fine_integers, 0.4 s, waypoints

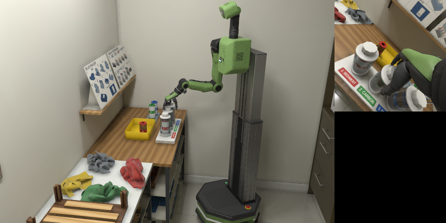R 433 -231 205, 2 -2 -100, 98 -22 2, 56, tips 15 -2 124, 15 95 125, 7 43 73, -10 40 65. Base. Camera 1221 2078 1141, -29 -88 -37, -95 32 -1
43339,-23147,20493,24311,19536,23,5573,1479,-176,12423,1512,9451,12526,657,4342,7324,-983,3994,6522,0,0,0

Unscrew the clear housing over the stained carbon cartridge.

40795,-21986,19327,22604,20521,204,5480,1509,-106,12461,1505,9432,12530,657,4343,7424,-981,3979,6543,3,0,-3
